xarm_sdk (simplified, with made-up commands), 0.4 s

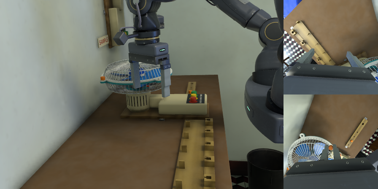R 538 -112 223, 5 -10 -99, -83 -56 1, 14. L 462 290 181, 0 0 -100, 78 -63 0, 110. Base. Camera 311 1009 407, 23 -92 -31, -97 -21 -8
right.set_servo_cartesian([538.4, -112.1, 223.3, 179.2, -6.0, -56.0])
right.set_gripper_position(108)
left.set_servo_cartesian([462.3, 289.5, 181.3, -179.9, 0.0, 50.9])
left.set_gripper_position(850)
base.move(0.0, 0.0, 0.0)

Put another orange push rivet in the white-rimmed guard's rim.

right.set_servo_cartesian([629.0, -92.5, 228.2, 180.4, -6.6, -43.5])
right.set_gripper_position(71)
base.move(0.0, 0.2, 0.0)
